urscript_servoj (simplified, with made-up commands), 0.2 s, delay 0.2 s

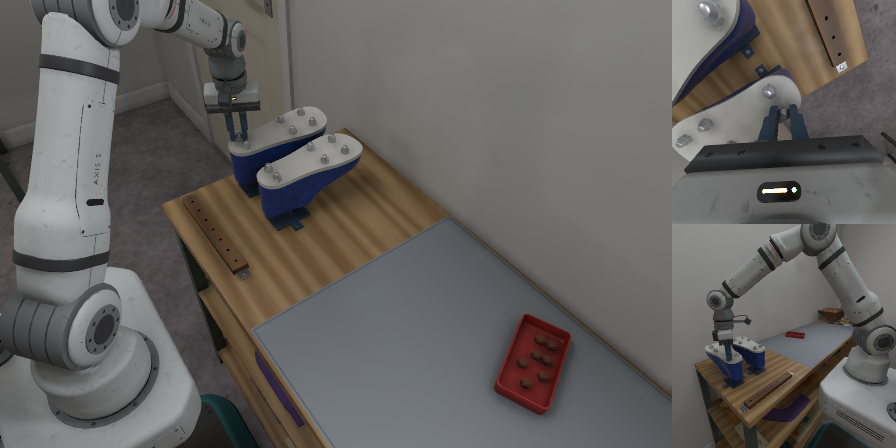R joints -40 32 95 0 53 -23, 488 364 154, 0 0 -100, -89 45 0, 16. Torso joints 441. Base. Camera 148 -484 810, 40 55 -73, 82 -57 2
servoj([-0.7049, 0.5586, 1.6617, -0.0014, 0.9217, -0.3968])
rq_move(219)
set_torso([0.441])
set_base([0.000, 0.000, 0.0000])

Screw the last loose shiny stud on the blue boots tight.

servoj([-0.7043, 0.5614, 1.6610, -0.0002, 0.9204, 0.3445])
rq_move(255)
